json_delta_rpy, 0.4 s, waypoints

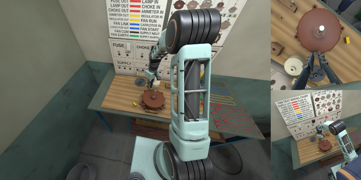R 523 124 129, 0 -1 -100, -77 63 0, 17. Base. Camera -6 150 722, 61 12 -78, 19 -98 0

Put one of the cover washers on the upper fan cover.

{"arm": {"position": {"x": -0.2, "y": 36.8, "z": -10.3}, "rotation": {"roll": 0.5, "pitch": -0.3, "yaw": -4.9}, "grip": 0.09}, "base": {"forward": -0.1, "left": 0.2, "turn_left": 0.0}}
